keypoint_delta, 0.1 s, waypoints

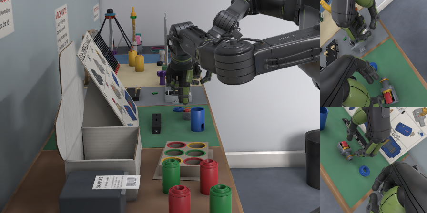R 117 418 1687, 0 100 -1, -91 -1 -42, 0, tips 17 37 106, 19 57 108, 7 44 74, -10 40 66, -21 40 59. L 63 429 1561, -2 99 -15, 6 -14 -99, 31, tips 15 -24 125, 24 -70 125, 6 -70 125, -9 -40 66, -21 -39 60. Base. Camera 486, -1 28 96, 100 2 0

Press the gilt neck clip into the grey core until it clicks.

R500500500504500502496500498t500500500i500499499m500500500r500500500l500500499 L505498496504501499497501507t500500500i500500500m500500500r500500500l501500499 B500499500
